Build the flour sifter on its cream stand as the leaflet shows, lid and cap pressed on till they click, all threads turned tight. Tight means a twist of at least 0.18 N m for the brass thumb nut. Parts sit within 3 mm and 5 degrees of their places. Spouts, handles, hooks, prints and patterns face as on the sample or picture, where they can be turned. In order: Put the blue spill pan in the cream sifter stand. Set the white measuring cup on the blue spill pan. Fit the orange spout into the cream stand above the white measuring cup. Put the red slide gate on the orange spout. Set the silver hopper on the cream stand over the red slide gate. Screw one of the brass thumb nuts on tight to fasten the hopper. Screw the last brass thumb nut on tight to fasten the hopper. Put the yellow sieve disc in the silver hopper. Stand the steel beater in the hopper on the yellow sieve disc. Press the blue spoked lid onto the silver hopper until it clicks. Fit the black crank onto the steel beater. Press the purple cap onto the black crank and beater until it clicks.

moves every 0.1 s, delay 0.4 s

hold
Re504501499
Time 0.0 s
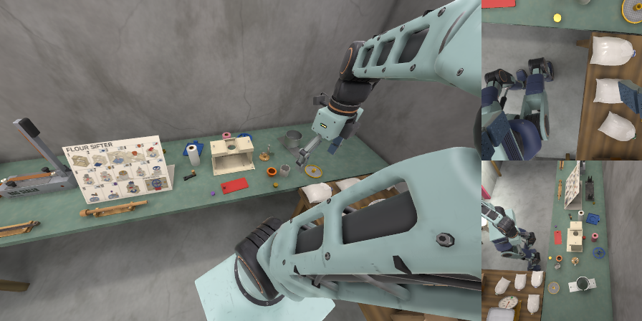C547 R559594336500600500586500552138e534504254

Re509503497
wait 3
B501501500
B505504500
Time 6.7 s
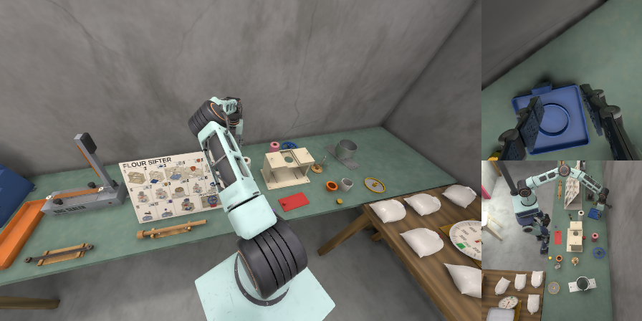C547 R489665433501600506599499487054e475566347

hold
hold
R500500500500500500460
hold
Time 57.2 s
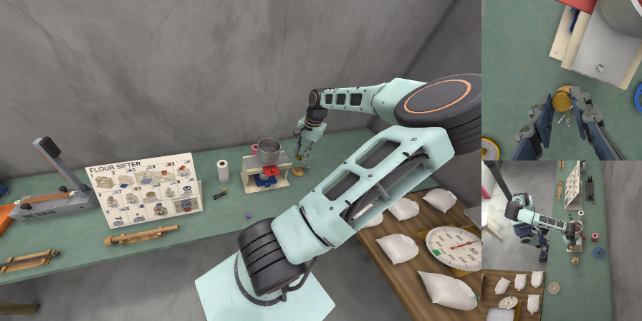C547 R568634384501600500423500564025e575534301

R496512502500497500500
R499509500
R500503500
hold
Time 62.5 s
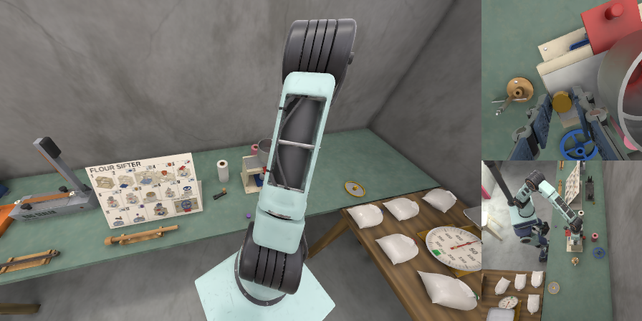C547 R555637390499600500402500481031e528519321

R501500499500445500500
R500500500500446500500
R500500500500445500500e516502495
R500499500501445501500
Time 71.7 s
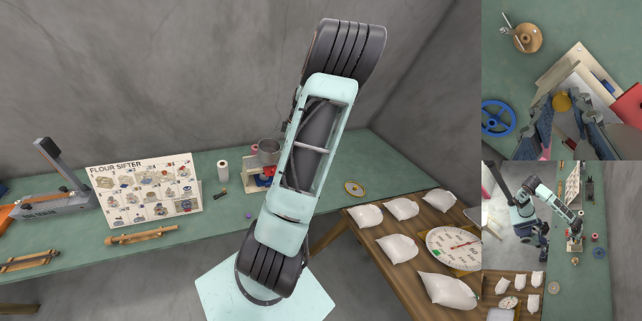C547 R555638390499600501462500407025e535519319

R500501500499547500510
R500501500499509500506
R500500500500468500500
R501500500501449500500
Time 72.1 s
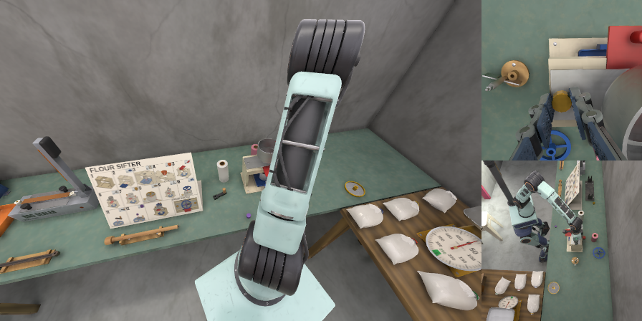C547 R555637390499600501406500465025e529519321

R500500500501445500500e515499494
R499500500500445500500
R500499500500445500500
R500500500501445500500
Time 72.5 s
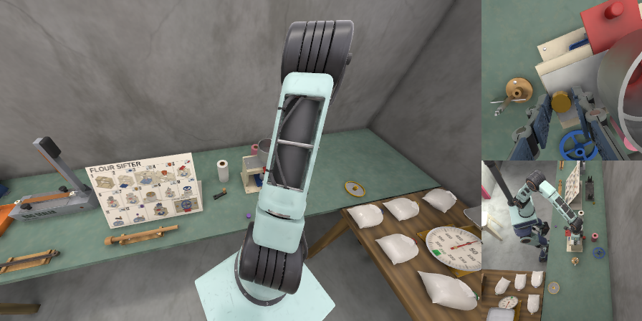C547 R555638390499600500402499481031e528519322

R501500500501445500500e516501494
R501500500500446500500
R500500500500446500500
R499500500501445501500
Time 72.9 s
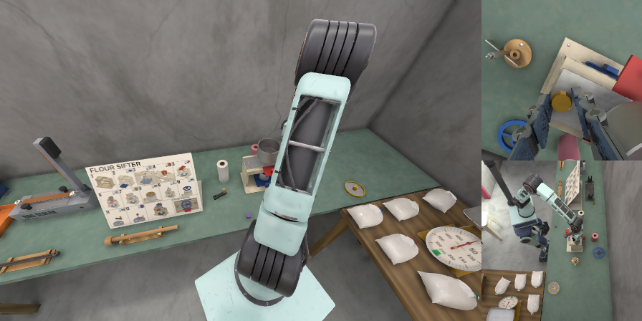C547 R555638390499600500448500415031e534519320

R500500500501445501500e517503495
R501500500500445500500
R500500500500445500500
R499500500500445500500e516505495
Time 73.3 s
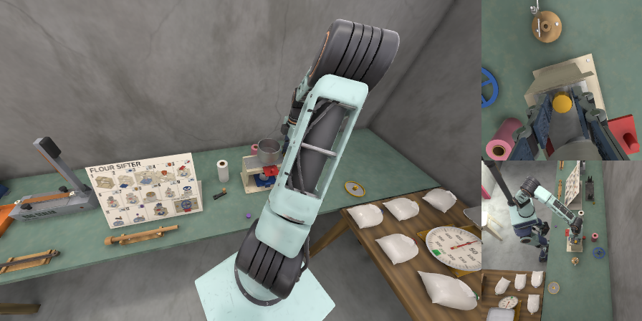C547 R555638390500600500527500404031e540520318

R500500500501446500500
R501500500501445500500
R500500500500445500500
R500500500500446500500e518508496
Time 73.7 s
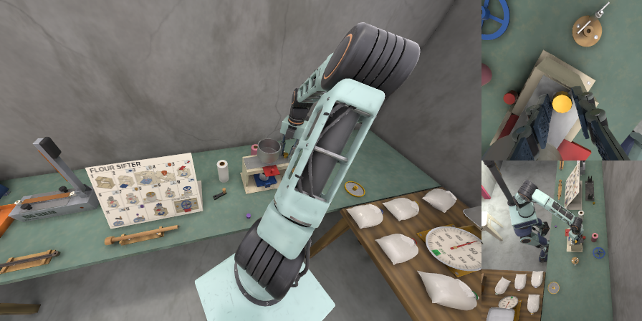C547 R555638390499600500589501455031e546521316

R500500500500445500500
R500500499500446500500
R499500500501445500500
R500501500501445500500e519512495
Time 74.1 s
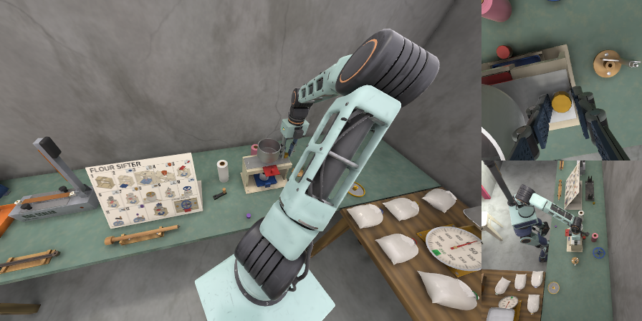C547 R555638390500600500594500535031e553523314

R501500500500448500500
R501500500500468500500
R500500500500489500500
hold
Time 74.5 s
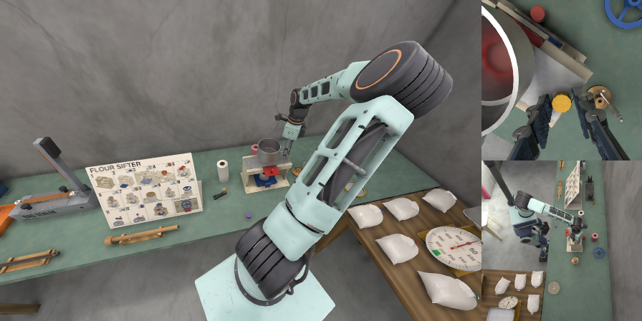C547 R555638390500600500538500592031e560527312

hold
R499500501500523500489
R499500500500546500500
R499500500500555500500e485490504
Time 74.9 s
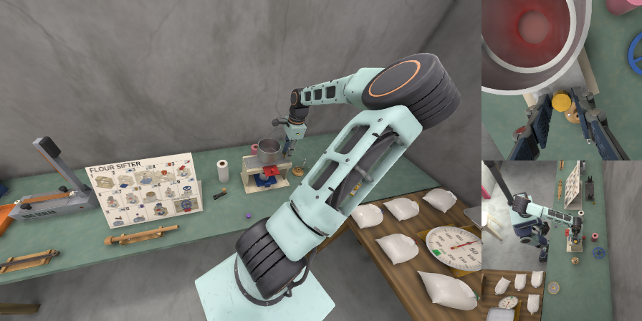C547 R556638390500600500490500599031e565530311

R500500500500556500500
R500500500500556500500
R500500500499556500500
R500500500499555500500
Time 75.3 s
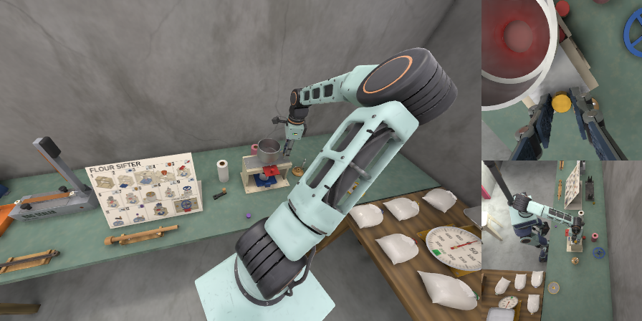C547 R555638390500600500523500597025e561528312

R500500500499555500500e486495504
R500500500500555500500
R500500500500555500500
R500500500499555500500
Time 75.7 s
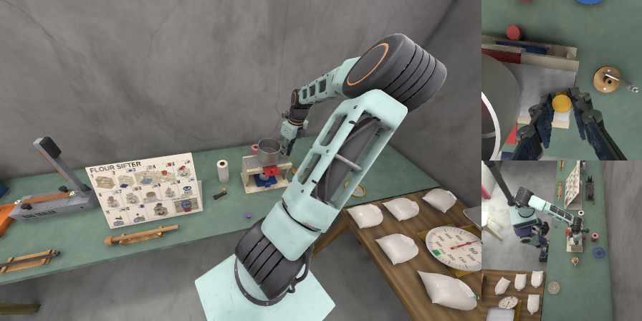C547 R555638390500600500588500548025e554524314

R500500500499556500500
R500500501500556500500e487497504
R500500500500556500500
R499500500499556500500
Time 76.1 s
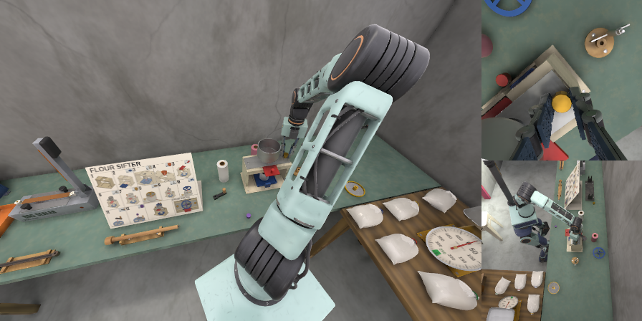C547 R555638390499600500595501468025e547521315

R499500500499556500500
R500500501499556499500e487498504
R500500500500555499500
R501500500500556500500
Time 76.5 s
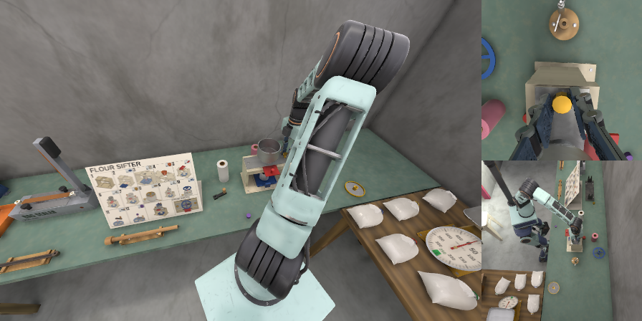C547 R555638390499600501540501408025e541520317

R500500500500552500500
R500500500499533500500
R500500500500512500500
R500500500500503500500
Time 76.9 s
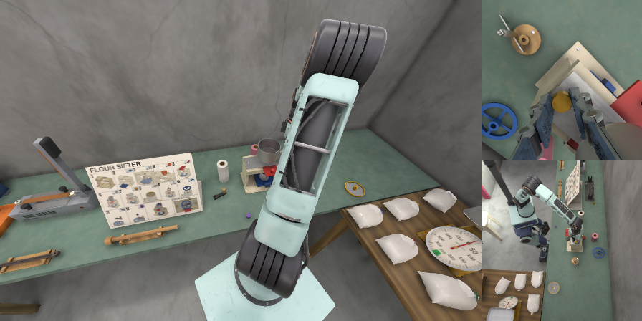C547 R555638390500600500459500409025e535519319

hold
hold
R500500500500514500490
R500500500500529500500
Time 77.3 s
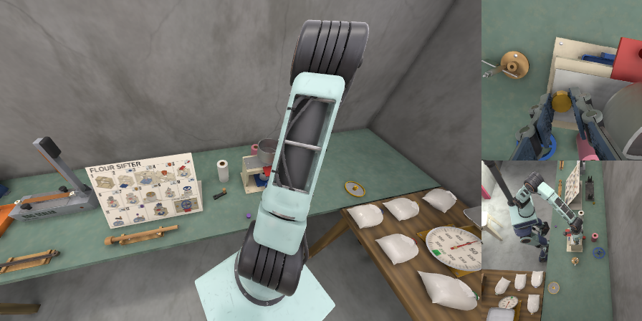C547 R555638390499600500421500439025e531519320

R500500500499535500500e494500502
R500500500499533500500
R500500499500521500500
hold
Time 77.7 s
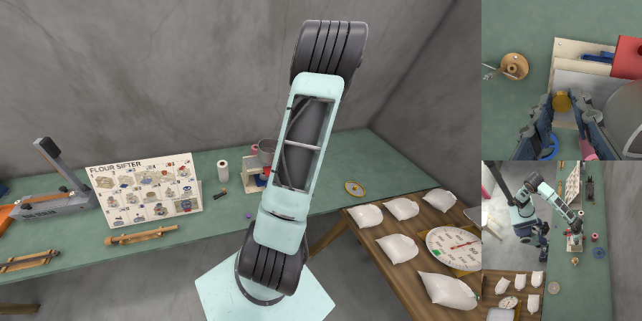C547 R555638390499600500416500446025e530519321

hold
hold
hold
R500500500499501500510
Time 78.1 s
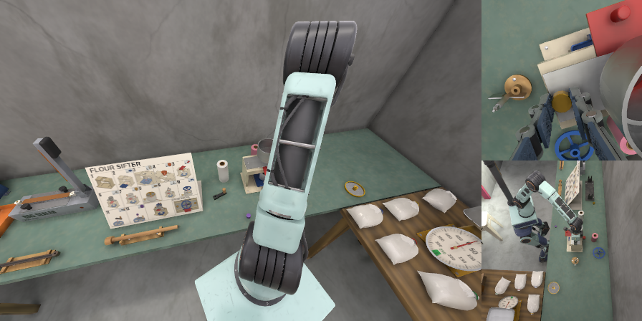C547 R555638390499600500401499486024e528519322

hold
hold
hold
hold
hold
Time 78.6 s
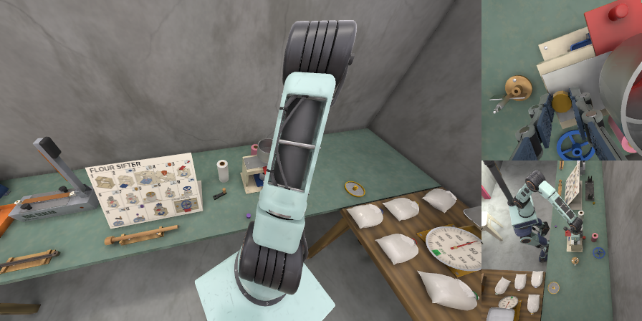C547 R555638390499600500401499487028e528519322

R500493500
R500483500
R500468500
R500456500
R498446500
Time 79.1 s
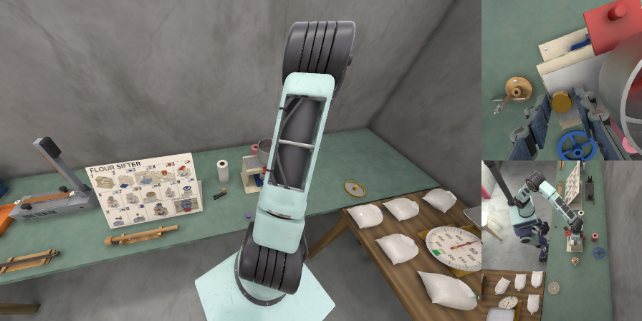C547 R555638390499600500401499487034e528519322

R494441501
R486444502500498500500
R479453503500493500500
R473469504500480500500
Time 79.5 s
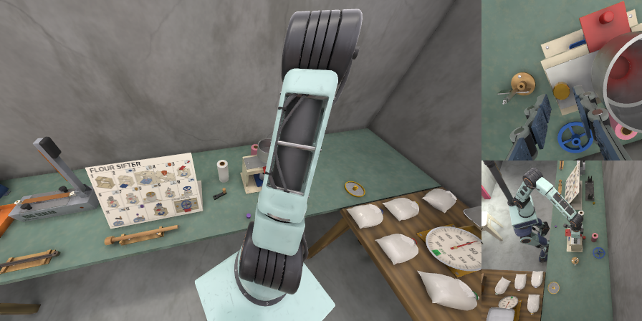C547 R555625390499600500401499488034e526515317

R469485504499467500500
R466497505499458500500e499499499
R463506505500453500500
R460514505500452500500
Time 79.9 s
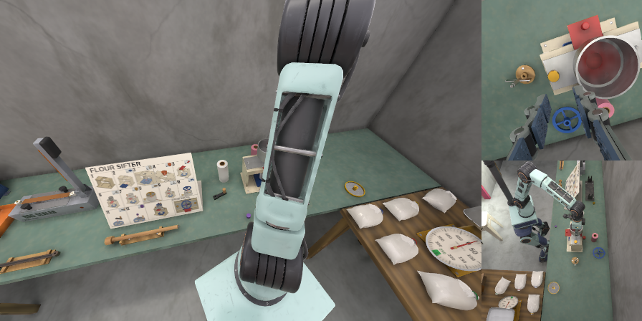C547 R550601391500600501401500483034e522510309

R455520506500452500517
R452526506500452500500
R451529506500453501500
R450529506500453501500
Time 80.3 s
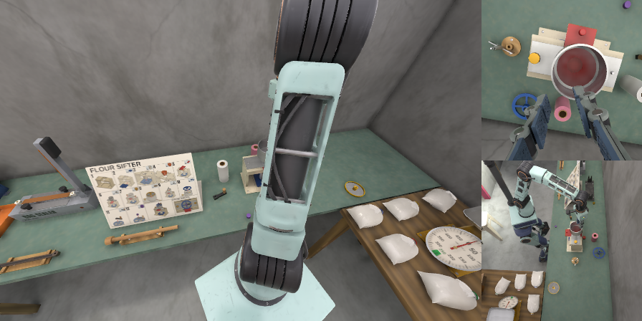C547 R536599392500600500428500431034e520510308

R449529507500452500500e496511518
R449528507500453500500
R449527506500453501500
R448526506500453501500
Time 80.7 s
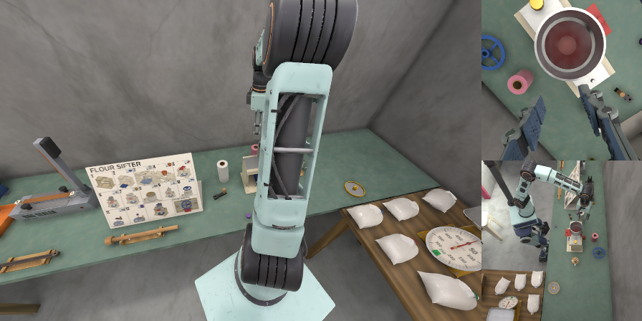C547 R515609395500600500492500400052e517511312

R448526506501453501500
R447526507501453501500
R448525507500453501500e488524526
R446524507500452501500e486528527
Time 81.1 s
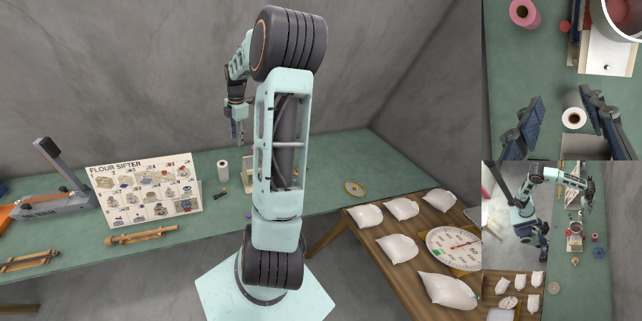C547 R492622398501600499560499420051e514517321

R447523507500452501500e483529525
R446522506501452501500e479531524
R447522507501454501500e476534522
R447522506501454501500e473536519
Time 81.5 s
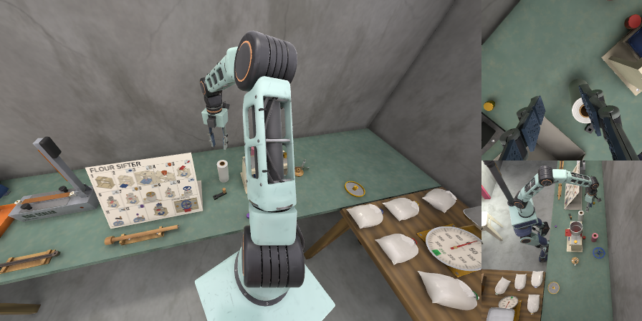C547 R469633401501600500598499479051e508526332

R448522506501455501500e470538516
R454520506501464500500e470537512
R462518505500473500500e472533507
R472518504500482501500
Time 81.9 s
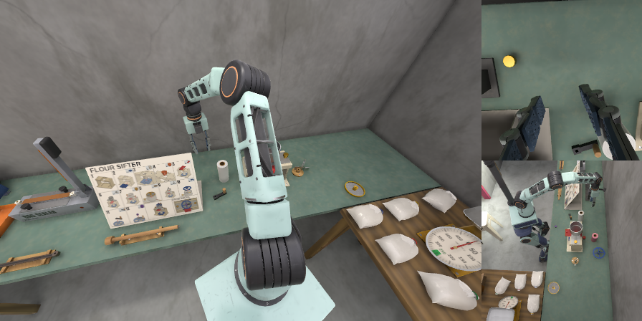C547 R446643404501600500587500549051e499541343

R483518502501490501500
R492516502501496501500
R496514501501498501500
R499510501
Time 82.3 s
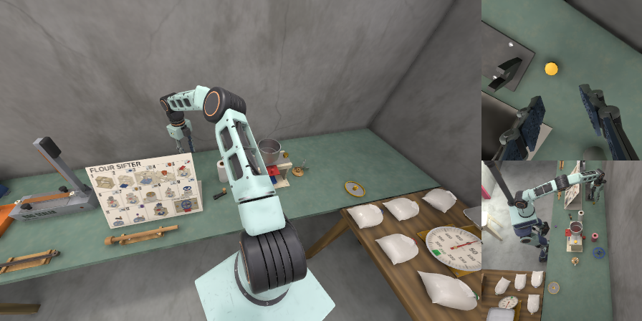C547 R426652407501600500548500588051e486557348

R500503500500500500500
hold
hold
R500506500500503500489
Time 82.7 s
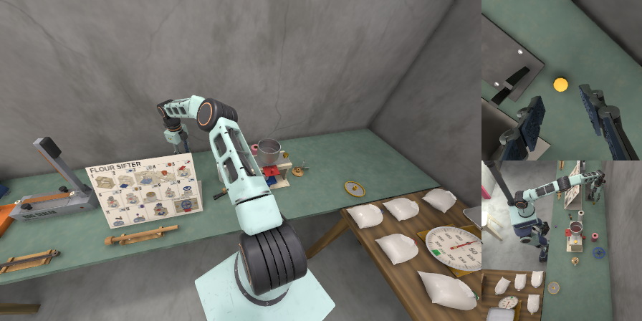C547 R421659407500600500539500592051e481564349

R499514501500506500500
R499525500500511500500
R499531500500514500500
R499529500501509500500
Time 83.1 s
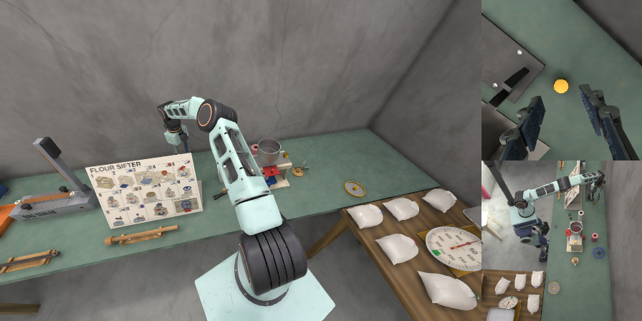C547 R421660407500600500539500592051e481564349

R499521500501503500500
R500509500
R500502500
hold
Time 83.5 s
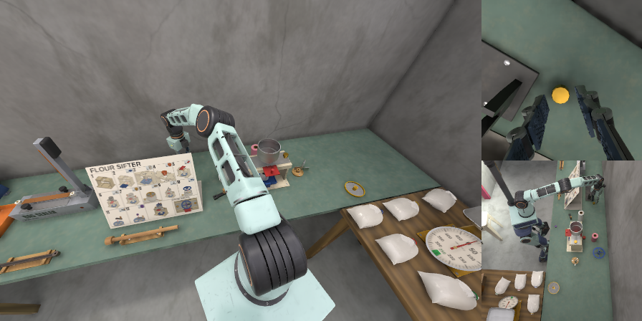C547 R420671407500600500554500584040e479569350

R500500500500500500479
hold
hold
hold
hold
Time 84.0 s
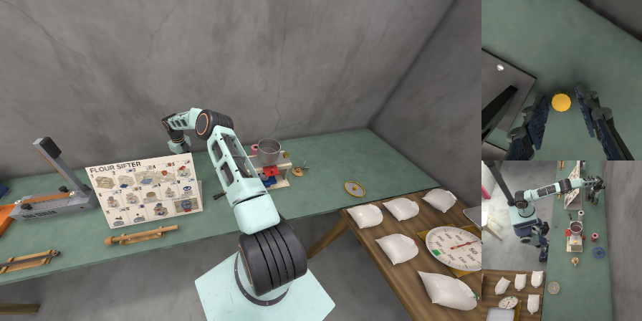C547 R420675407500600501555499584040e478572350

hold
R501492500
R503484501
R513474502
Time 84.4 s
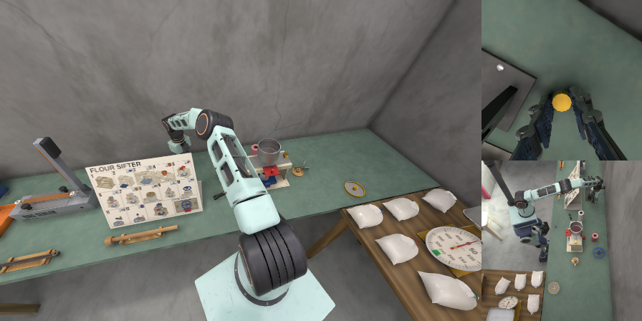C547 R420675407500600501555499584025e478572350

R526469502e526472501
R542469503
R554474504
R559476505499498500500
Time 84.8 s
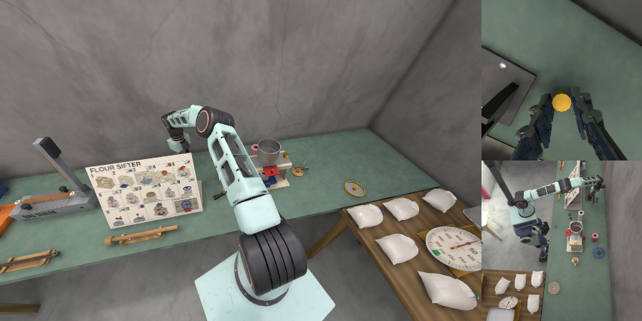C547 R421671408500600501554499584025e479570350

R560476503499493500500
R559475499499479499500
R559475493499464499500e550477488
R558475486499456499500e553478484
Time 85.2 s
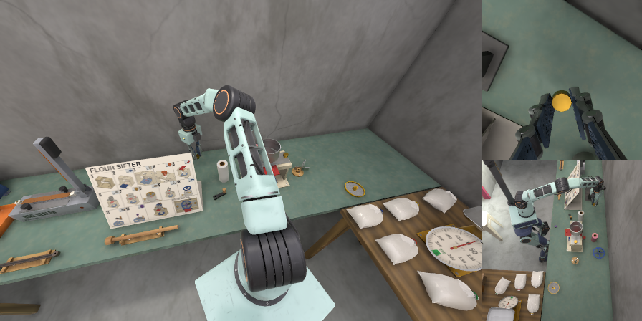C547 R441658409500600501554499584025e494555350

R557474481500453500500e552476478
R554474474500453500500e550475472
R550476469499455499500e546477468
R547476466499455499500e542479464
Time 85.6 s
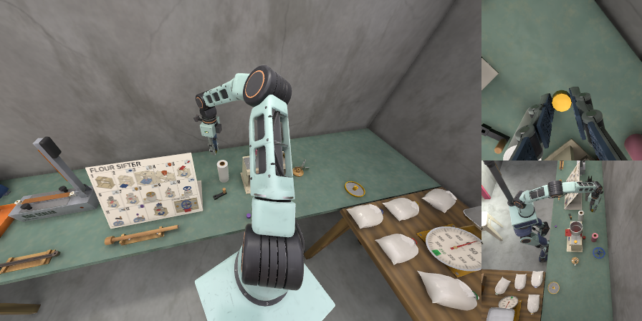C547 R467647408500600501519499598025e514543345

R546476464499456499500e540481461
R540480467499462500500
R531485474499469500500
R522494482499477500500
